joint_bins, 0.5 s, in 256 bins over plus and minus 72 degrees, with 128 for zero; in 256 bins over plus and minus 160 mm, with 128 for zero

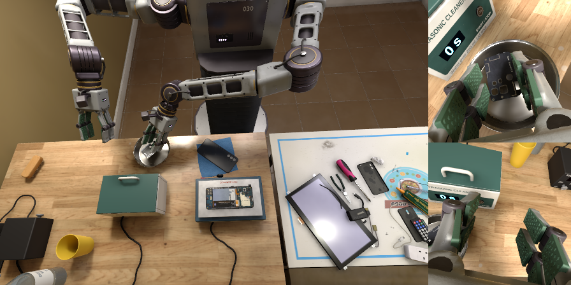R joints 74 105 -63 130 -108 61 42, 517 -482 218, 69 -11 -71, -16 -99 -1, 60. L joints 94 -9 -101 87 53 -53 -112, 498 -345 85, 49 -51 -70, -71 -70 1, 41. Torso joints 343. Camera 830 -78 822, -40 -4 -91, 3 100 -5

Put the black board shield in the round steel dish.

128 128 129 128 129 129 128 137 128 128 128 127 130 129 126 82 126
